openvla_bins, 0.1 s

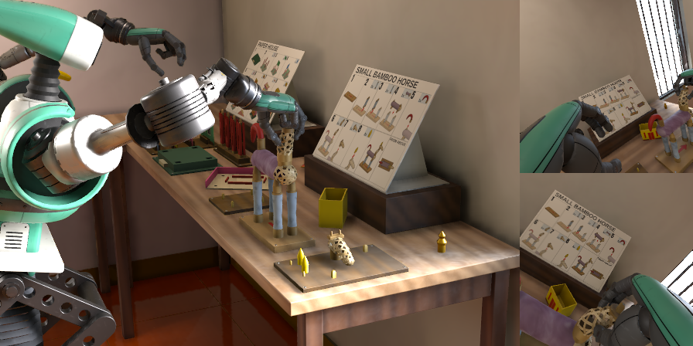R 55 -79 1669, 25 82 51, 87 -42 25, 23, tips 15 29 124, 24 67 125, 6 68 125, -10 43 56, -22 42 51. L -228 -272 1938, 48 87 -9, -87 49 1, 39, tips 15 -20 124, 24 -74 125, 6 -74 125, -10 -41 66, -21 -39 60. Base. Camera 635, -3 -96 -28

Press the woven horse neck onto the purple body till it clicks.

128 125 127 128 128 128 22 127 122 131 129 131 130 128 131 129 128 128 128 128 128 128 128 128 128 128 128 128 104 128 128 128 128 128 128 128 128 128 128 128 128 128 128 128 128 128 128
